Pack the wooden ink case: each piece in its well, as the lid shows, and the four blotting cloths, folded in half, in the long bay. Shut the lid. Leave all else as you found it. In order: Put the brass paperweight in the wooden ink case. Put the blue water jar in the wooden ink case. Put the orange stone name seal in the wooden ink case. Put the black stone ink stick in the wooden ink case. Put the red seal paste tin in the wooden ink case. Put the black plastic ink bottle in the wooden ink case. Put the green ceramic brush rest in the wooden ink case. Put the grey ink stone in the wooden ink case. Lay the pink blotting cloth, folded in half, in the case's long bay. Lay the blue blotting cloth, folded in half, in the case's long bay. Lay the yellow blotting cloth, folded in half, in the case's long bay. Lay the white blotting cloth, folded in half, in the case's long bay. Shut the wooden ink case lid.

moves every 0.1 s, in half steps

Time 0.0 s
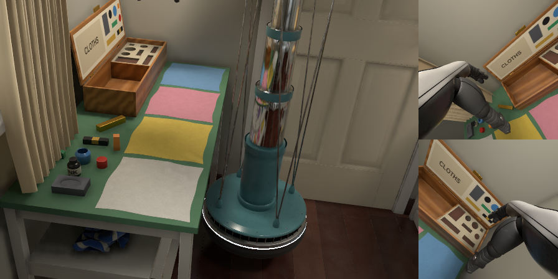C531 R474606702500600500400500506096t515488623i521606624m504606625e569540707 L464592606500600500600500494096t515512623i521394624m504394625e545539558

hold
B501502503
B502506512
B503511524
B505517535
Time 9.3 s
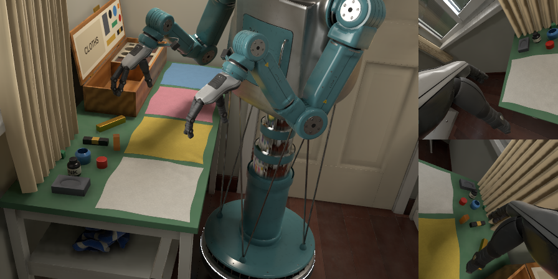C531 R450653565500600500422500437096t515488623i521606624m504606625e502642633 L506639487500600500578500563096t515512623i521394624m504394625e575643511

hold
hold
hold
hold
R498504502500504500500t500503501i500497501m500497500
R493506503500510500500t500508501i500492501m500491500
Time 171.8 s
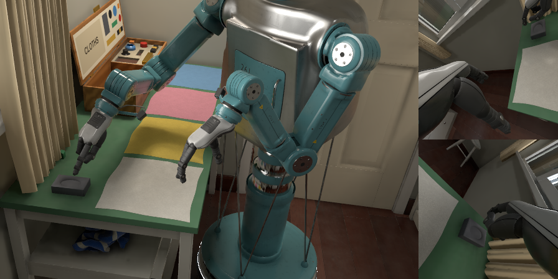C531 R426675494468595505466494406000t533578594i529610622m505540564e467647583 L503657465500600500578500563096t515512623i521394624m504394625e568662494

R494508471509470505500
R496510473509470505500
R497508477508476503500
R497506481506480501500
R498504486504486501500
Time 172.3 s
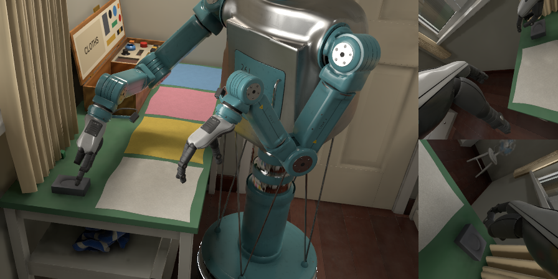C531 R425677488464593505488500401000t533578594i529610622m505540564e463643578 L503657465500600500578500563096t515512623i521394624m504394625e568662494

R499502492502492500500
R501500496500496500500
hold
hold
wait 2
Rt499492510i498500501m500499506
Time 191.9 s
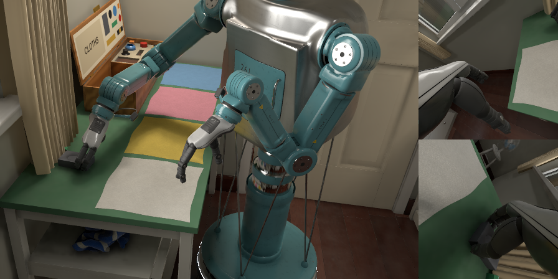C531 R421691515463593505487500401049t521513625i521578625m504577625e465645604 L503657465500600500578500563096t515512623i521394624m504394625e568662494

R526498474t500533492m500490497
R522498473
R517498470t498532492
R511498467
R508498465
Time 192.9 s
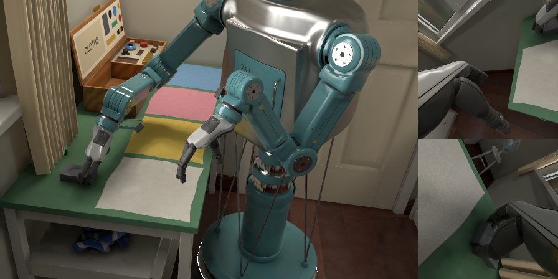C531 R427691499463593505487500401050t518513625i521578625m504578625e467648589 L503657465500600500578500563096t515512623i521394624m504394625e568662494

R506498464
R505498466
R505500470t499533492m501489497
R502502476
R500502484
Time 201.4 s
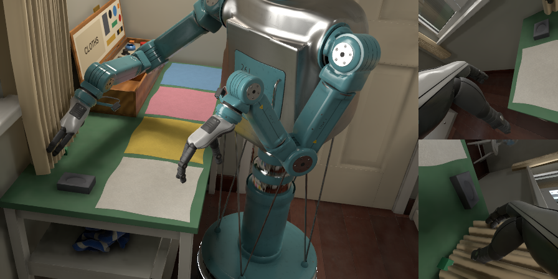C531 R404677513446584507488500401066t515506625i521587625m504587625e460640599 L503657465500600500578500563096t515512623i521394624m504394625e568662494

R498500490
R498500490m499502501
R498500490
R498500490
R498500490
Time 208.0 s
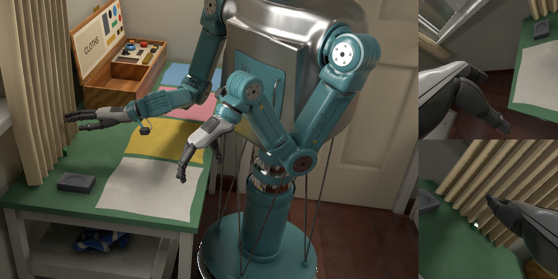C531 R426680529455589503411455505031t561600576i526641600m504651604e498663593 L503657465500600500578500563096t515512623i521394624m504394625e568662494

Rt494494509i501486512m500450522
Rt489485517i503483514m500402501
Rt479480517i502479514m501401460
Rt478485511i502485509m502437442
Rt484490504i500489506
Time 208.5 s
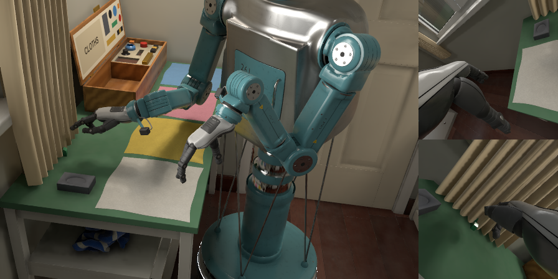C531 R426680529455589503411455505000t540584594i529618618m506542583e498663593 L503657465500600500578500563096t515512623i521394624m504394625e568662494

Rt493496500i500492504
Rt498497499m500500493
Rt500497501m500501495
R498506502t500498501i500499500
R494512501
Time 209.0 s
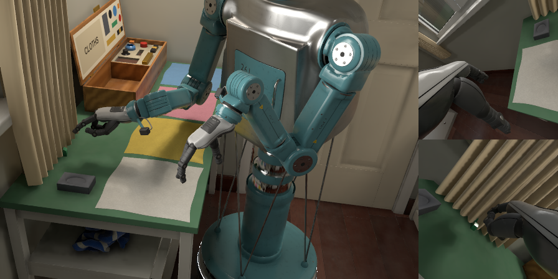C531 R426680529455589503411455505000t533578595i529610622m506540565e498663593 L503657465500600500578500563096t515512623i521394624m504394625e568662494

R492520501
R488524500
R486532502
R484536501
R486534502
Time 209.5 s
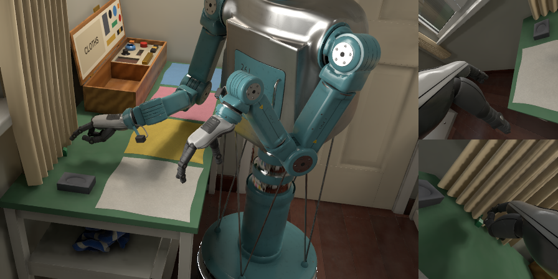C531 R423688529455589503411455505000t533578595i529610621m506540564e498663593 L503657465500600500578500563096t515512623i521394624m504394625e568662494

R488526500
R492518501
R494512499
hold
hold
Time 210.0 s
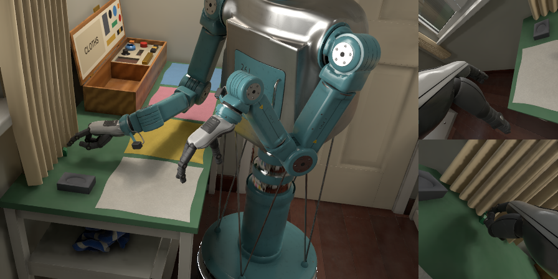C531 R421692529455589503411455505000t533578595i529610621m506540564e497663593 L503657465500600500578500563096t515512623i521394624m504394625e568662494

R500500500
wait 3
R496502501
R494502501
R492502501
R494502501
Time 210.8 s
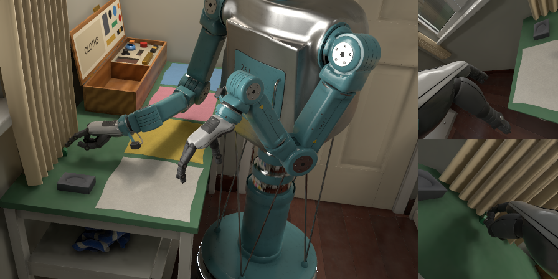C531 R419692529455589503411455505000t533578595i529610621m506540564e497663593 L503657465500600500578500563096t515512623i521394624m504394625e568662494

R494502501
R494502501
R494504501
R494504501
R494502501
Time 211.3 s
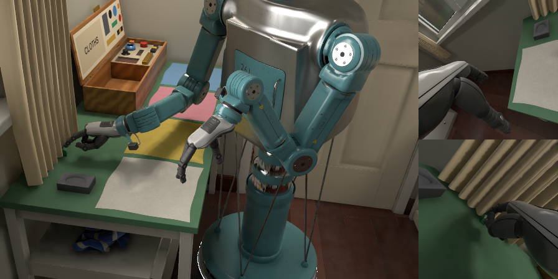C531 R418693529455589503411455505000t533578595i529610621m506540564e496663592 L503657465500600500578500563096t515512623i521394624m504394625e568662494

R494500501
R492500501
R492500499
R494500499
R494500501498500500500
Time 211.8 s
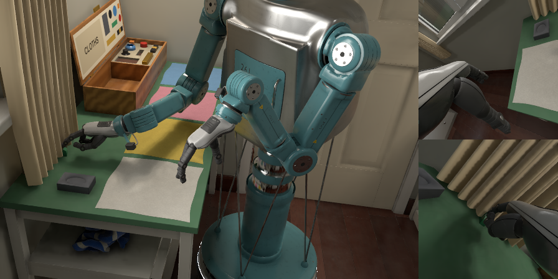C531 R416693529455589503411455505000t533578595i529610621m506540564e495663592 L503657465500600500578500563096t515512623i521394624m504394625e568662494

R494500501
R492500501
R494500501
R494500501
R494500501
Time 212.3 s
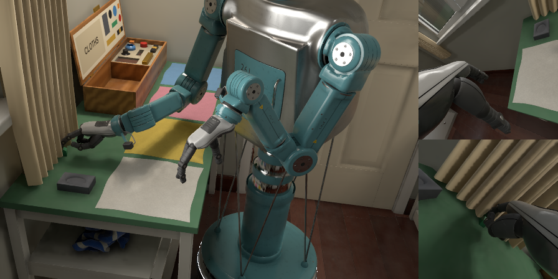C531 R414693530455589502411455506000t533578595i529610621m506540564e494662592 L503657465500600500578500563096t515512623i521394624m504394625e568662494

R492500501
R492500501
R494500501
R492500501
R500500500
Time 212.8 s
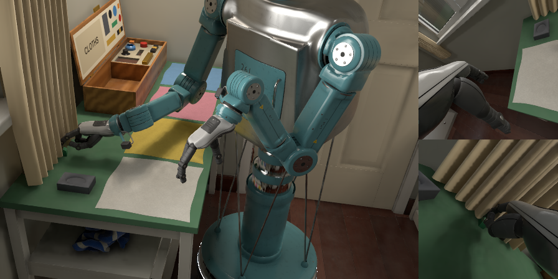C531 R413693530454589502411454505000t533578595i529607622m506540564e493662592 L504657465500600500578500563096t515512623i521394624m504394625e568662494

Ri500503499
Ri500504499
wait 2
Ri500503499
hold
Ri500504498
R498502500
R498504500
R498504500
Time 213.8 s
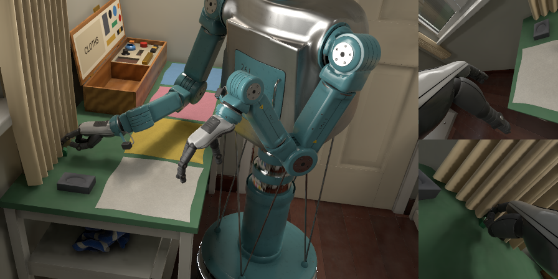C531 R413693530455589502411455505000t533578595i529609621m506540564e494662592 L504657465500600500578500563096t515512623i521394624m504394625e568662494

R498506500
hold
R498506502
R498506502
R498508502
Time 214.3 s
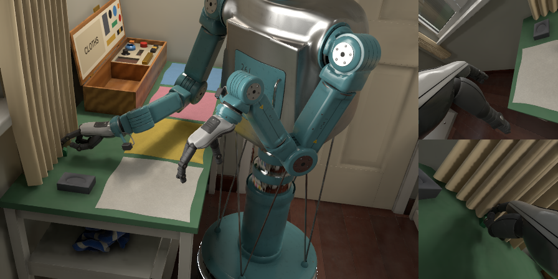C531 R413694530454589502411454506000t533578595i528611621m506540564e494662592 L504657465500600500578500563096t515512623i521394624m504394625e568662494

R498500500
R498500500500500498500
Ri500501500
hold
Ri501502500
hold
R500500502
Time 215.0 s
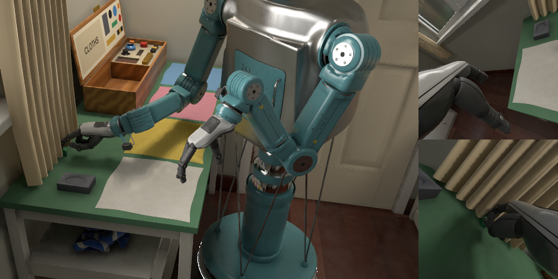C531 R413694530454589502411454506000t533578595i528610622m506540564e494662592 L504657465500600500578500563096t515512623i521394624m504394625e568662494

R506502501i501502499
R508502499
hold
R502500500
Ri500498500
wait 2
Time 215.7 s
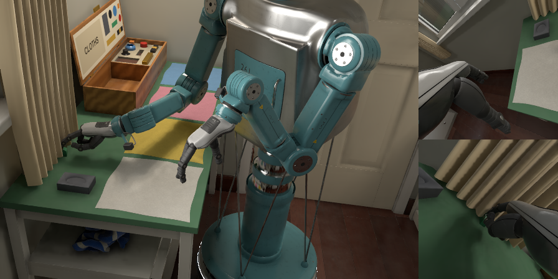C531 R414694530455589502411455505000t533578595i529610621m506540564e495662592 L503657465500600500578500563096t515512623i521394624m504394625e568662494

R500502500
hold
R500504500
R500504500
R500504500
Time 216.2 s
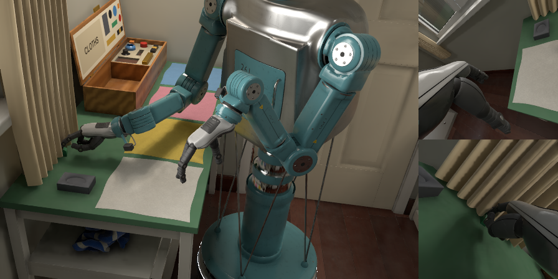C531 R414695530454589502411454505000t533578595i529610621m506540564e495662592 L503657465500600500578500563096t515512623i521394624m504394625e568662494

R500504500
R500504500i499499501
R500504500
R500506500
hold
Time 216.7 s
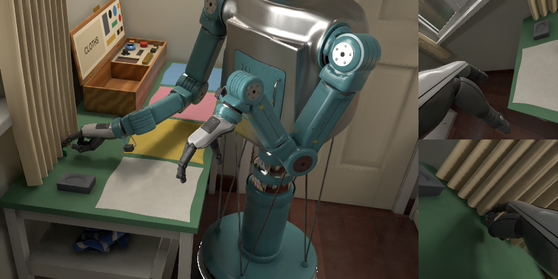C531 R414695530454589502411454505000t533578595i529611621m506540564e495662592 L504657465500600500578500563096t515512623i521394624m504394625e568662494

R500500500500500500500
Ri500497501
hold
Ri500497501
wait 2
R500502500500500498500i500497501
hold
R498506500
hold
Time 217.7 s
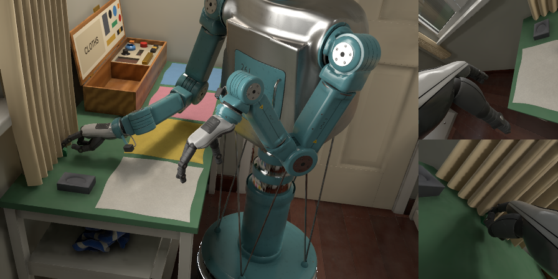C531 R414695529454589502411454505000t533578595i529611621m506540564e495662592 L503657465500600500578500563096t515512623i521394624m504394625e568662494

R500506500
R500508502i500496502
hold
R500508500
hold
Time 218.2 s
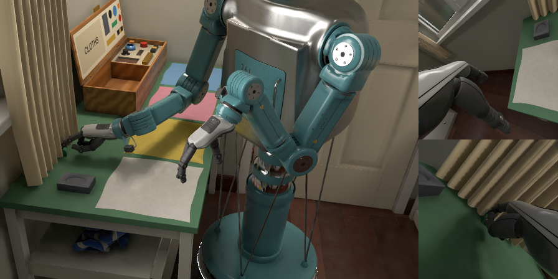C531 R415695530453588502412453506000t533578595i529611621m506540564e495662592 L504657465500600500578500563096t515512623i521394624m504394625e568662494

R500510500
hold
hold
Ri500494502
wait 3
R500510500i499493502
hold
R502510500i499492502
hold
R504508501
R504508501
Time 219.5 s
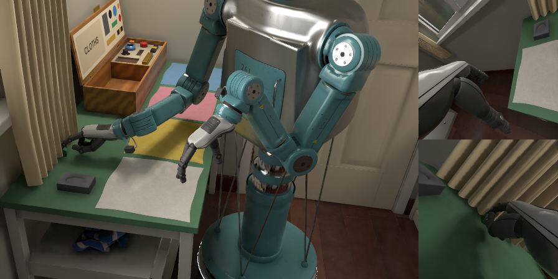C531 R415696530453588502412453506000t533578595i529612620m506540564e495663592 L503657465500600500578500563096t515512623i521394624m504394625e568662494

R504510501
R504510501
hold
R506508499
Ri499490504
R506510499
hold
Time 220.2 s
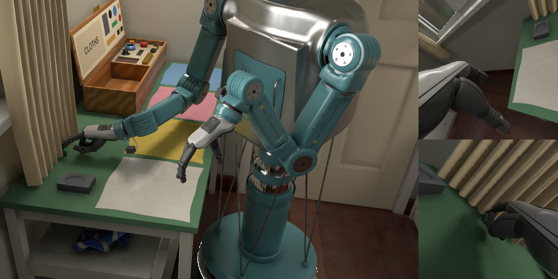C531 R416696529453588502412453506000t533578595i529613620m506540564e496663592 L504657465500600500578500563096t515512623i521394624m504394625e568662494

Ri499488505
Ri499487505
Ri499486505
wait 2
R500502500500500498500i499486505
R502502500503500494500
R502500500i499487504
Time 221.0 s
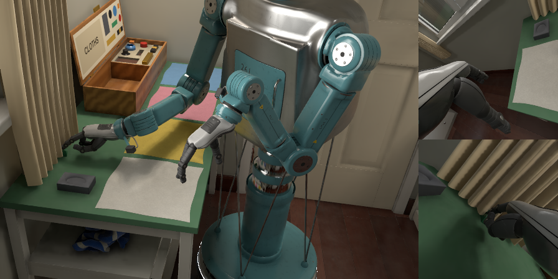C531 R416695530453588502412453506000t533578595i529610622m506540564e496663592 L504657465500600500578500563096t515512623i521394624m504394625e568662494

R500496500503500492500i499487503
R498490500i499487503
R496486499501500494500i500492501
R496482499i500496500
R496480499i501506499
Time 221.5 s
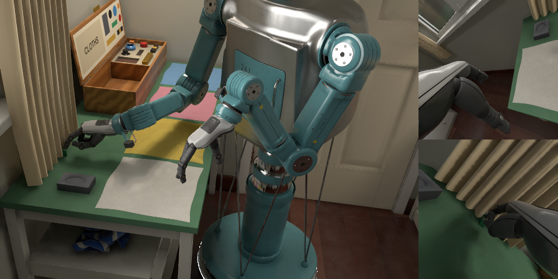C531 R415692530456590503410456505000t533578595i528597624m506540564e495663591 L503657465500600500578500563096t515512623i521394624m504394625e568662494

R496480499i500510498
R496480499i500510497
R496482499i500507498
R498484500
R498490500
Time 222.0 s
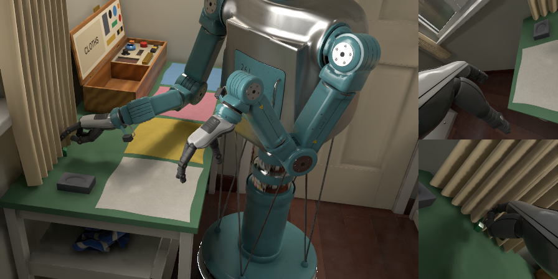C531 R415687529457590503410457505000t533578595i529610622m506540564e494662591 L503657465500600500578500563096t515512623i521394624m504394625e568662494

R498494500
hold
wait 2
R500500498
R499500494
R498500490
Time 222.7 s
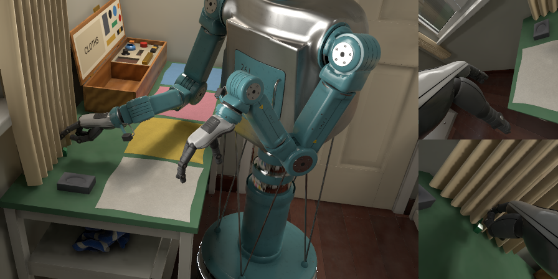C531 R414687529457590503410456505000t533578595i528610622m506540564e494662590 L503657465500600500578500563096t515512623i521394624m504394625e568662494

R498500488i501501499
R498502486
R498502486i503502499
R498502486e489496492
R498500488e484494498
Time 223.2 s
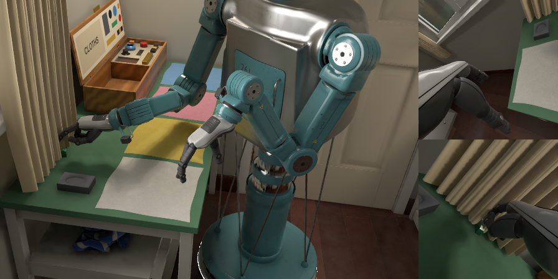C531 R414687526456590504410456506000t533578595i527610622m506540564e493662587 L504657465500600500578500563096t515512623i521394624m504394625e568662494

R496500485i504501499e482494497
R497502483e480494497
R500500500500500500500e500500500
R500502502500498498500i508502499
R500500500
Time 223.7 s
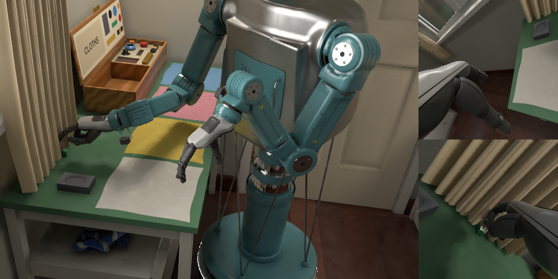C531 R414686526456590504411456507000t533578595i527609621m506540564e491661587 L503657465500600500578500563096t515512623i521394624m504394625e568662494

Ri506502499
Ri506502499
Ri506502499
R499502496500496500500i506502499
R503502496i507502499
R505502497
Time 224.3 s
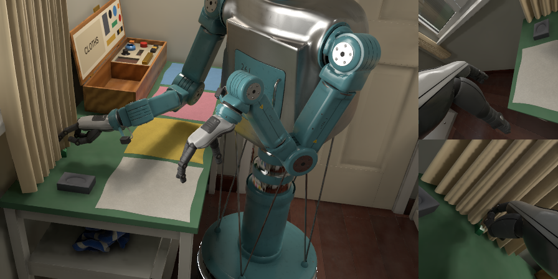C531 R414687526456590504411456507000t533578595i529609621m506540564e491661588 L503657465500600500578500563096t515512623i521394624m504394625e568662494

R511498496500496498500i506502499
R517494495i506502499
R523490495i504502499
R522488499i503502499
R522488499i499501500
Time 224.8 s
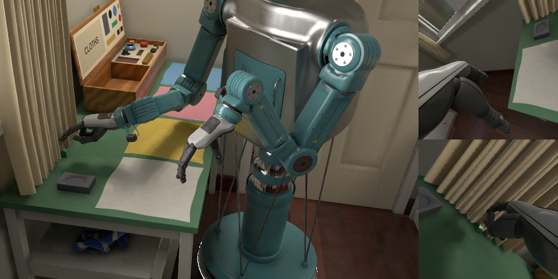C531 R419684526457590503410457506000t533578595i535612620m506540564e493662589 L503657465500600500578500563096t515512623i521394624m504394625e568662494

R524488500i496499501
R522488499i495498501
R518490501i496498501
R512492500
R508496499
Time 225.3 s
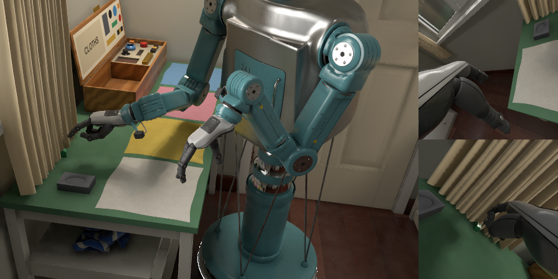C531 R423682526457590503410457505000t533578595i529610621m506540564e496663589 L503657465500600500578500563096t515512623i521394624m504394625e568662494

R504498501
hold
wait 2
Rt500497504i498500500
Rt499480518i495499501m500500502
Rt492446532i491497502m500501505
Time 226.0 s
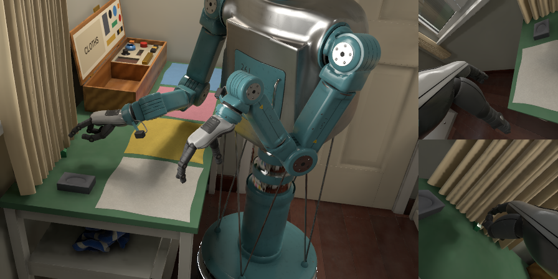C531 R424682526457590503410457505000t532569605i526610622m506540565e496663589 L503657465500600500578500563096t515512623i521394624m504394625e568662494

Rt488420526i490496502m501503508
Rt486429512i492496502m501502507
Rt488455499i495498501m500502505
Rt492480495m500501503
hold
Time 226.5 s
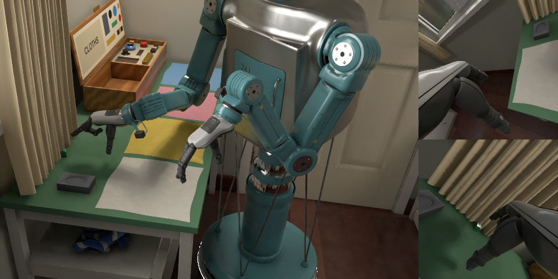C531 R424682526457590503410457505069t516490624i516605624m506543574e496663589 L503657465500600500578500563096t515512623i521394624m504394625e568662494

Rt499501500i499499500
R500500500502496500500t500508501i499495501
R500500500506494501500t500514501i499490501
R498500500508488501500t500514500i500489500
R498500500512484500500t500512500
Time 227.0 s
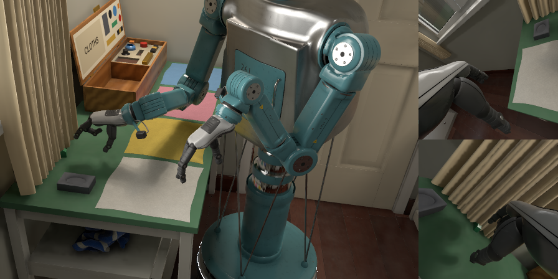C531 R423682526456590504410456498049t515503624i515592626m506543574e496663591 L503657465500600500578500563096t515512623i521394624m504394625e568662494

R498502500514478500500t500512500i500492499
R496500501516474500500t500515500i500489500
R496500501518474499500t500513500i500487500
R496500499518474499500t500511500i500487500
R496502499518472501500t500508500i500488500
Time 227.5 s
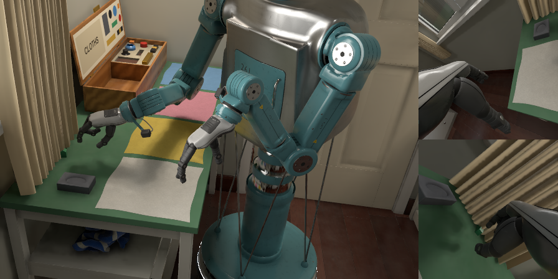C531 R422682526454589509414459471024t515521624i515576625m506543574e491661597 L503657465500600500578500563096t515512623i521394624m504394625e568662494

R498502502518472501500t500508500i500489500e471484532
R498500502518472499500t500503499i500495499m500500499
R496500499518472499500t500498500i500499500m500501500
R496500499518472501500t500501500i500498500m500501500
R496500501518474501500t501510498i501490498m500500499
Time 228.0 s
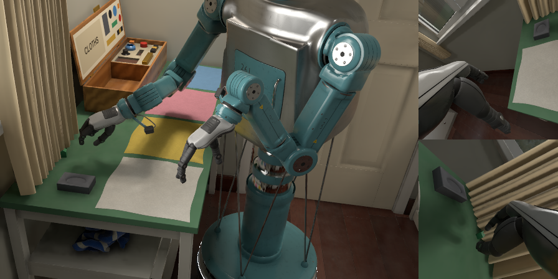C531 R421682526451586512425465443016t515525624i515569625m506544574e483656605 L503657465500600500578500563096t515512623i521394624m504394625e568662494

R496500501518474499500t500499500i500501500m500499500
R496502499518472499500t500501500i500499500
R496502499518472501500t501508498i501492498m500500499
R496500501518472501500t500500501i500500501m500500501
R496502501518474499500t500506499i500495499m500500499
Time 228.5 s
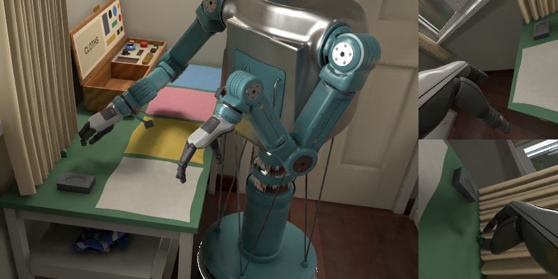C531 R420682527448584514443477421006t516531623i516562624m506543574e476651610 L503657465500600500578500563096t515512623i521394624m504394625e568662494

R494504501518474499500t499495502i499506502m500500501
R491508503518472503500
R490512502515472506500
R488514502513472508500t500498500
R486518502513470508500
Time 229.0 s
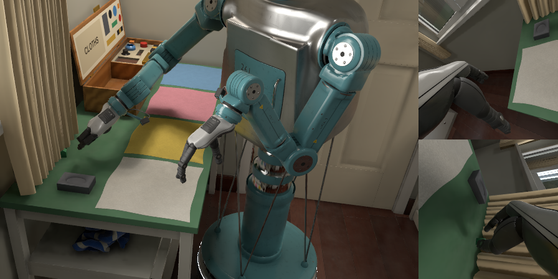C531 R417685527440579512465488407012t515528625i515566626m506543574e470645614 L503657465500600500578500563096t515512623i521394624m504394625e568662494

R481520503513470508500
R481522503511470508500
R481522503511470510500
R481520503511470510500
R483518503511474508500
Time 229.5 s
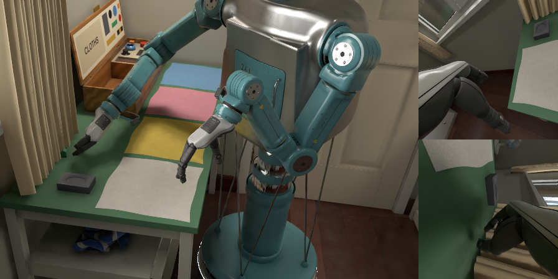C531 R412690527432573503492496400012t515528624i515566626m506543574e465639618 L503657465500600500578500563096t515512623i521394624m504394625e568662494

R485516504509478505500
R490512502505484505500
R494508501504490503500
R496504501502494502500
R498500500
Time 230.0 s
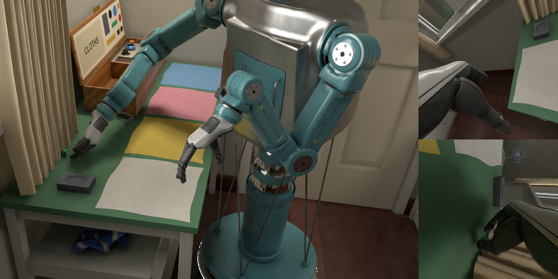C531 R410692528429570498503500400012t515528624i515566626m506543574e463636618 L503657465500600500578500563096t515512623i521394624m504394625e568662494

R500502500500500500500
hold
R500500500
hold
R496500499
R494502499
R492504499
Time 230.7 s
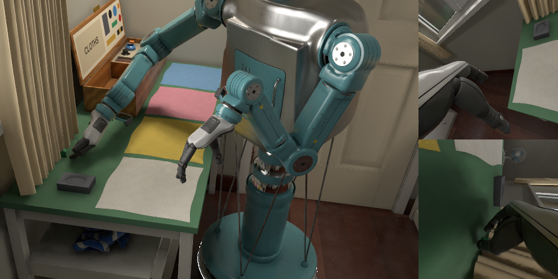C531 R409692527429570498503500400012t515528624i515566626m506543574e463636618 L503657465500600500578500563096t515512623i521394624m504394625e568662494

R492504499
R492504499
R492504499
R492502501
R492502501
